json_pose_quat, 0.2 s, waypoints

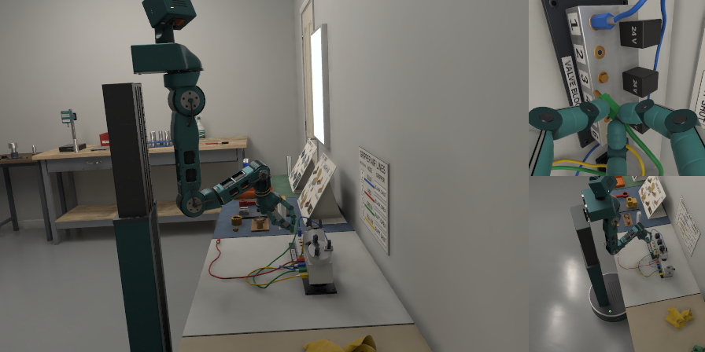R 416 80 122, 63 -13 -77, 55 -63 55, 9, tips 0 -17 152, 9 5 150, -9 5 150. Base. Camera 158 -1512 646, 10 97 -20, 99 -12 -6
{"arm": {"position": [0.416, 0.080, 0.122], "rotation": [0.198, 0.857, 0.384, 0.279], "gripper": 0.009, "thumb": [0.000, -0.017, 0.152], "index": [0.009, 0.005, 0.150], "middle": [-0.009, 0.005, 0.150]}, "base": [0.000, 0.000, 0.000]}

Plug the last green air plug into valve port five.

{"arm": {"position": [0.431, 0.038, 0.124], "rotation": [0.311, 0.798, 0.453, 0.246], "gripper": 0.000, "index": [-0.003, -0.002, 0.141], "middle": [0.003, -0.002, 0.141]}}
